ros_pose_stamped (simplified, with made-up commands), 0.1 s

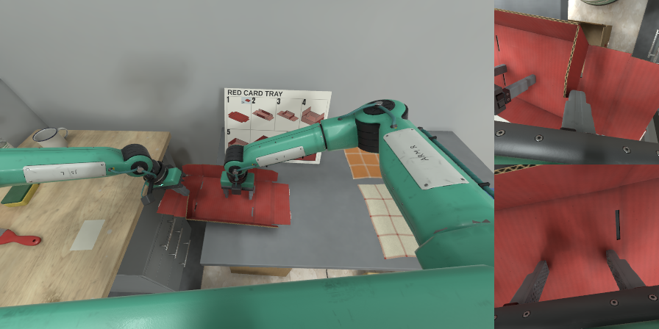R 517 -1 875, 0 0 -100, -17 -99 0, 80. L 504 183 940, 5 -40 -92, 20 90 -38, 0. Base. Head -4 50. Camera 129 -3 1528, 64 -5 -77, -8 -100 0
right_pose: {position: {x: 0.5172, y: -0.0015, z: 0.8748}, orientation: {x: 0.997, y: -0.083, z: 0.002, w: 0.000}}
right_gripper: {position: 0.0802}
left_pose: {position: {x: 0.5043, y: 0.1834, z: 0.9397}, orientation: {x: 0.091, y: 0.975, z: -0.200, w: 0.044}}
left_gripper: {position: 0.0000}
base: {forward: 0.0000, left: 0.0000, turn_left: 0.000}
head: {pan: -0.076, tilt: 0.878}

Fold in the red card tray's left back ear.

right_pose: {position: {x: 0.5162, y: -0.0022, z: 0.8650}, orientation: {x: 0.997, y: -0.079, z: -0.001, w: -0.001}}
right_gripper: {position: 0.0800}
left_pose: {position: {x: 0.5375, y: 0.1888, z: 0.9467}, orientation: {x: 0.085, y: 0.977, z: -0.197, w: 0.014}}
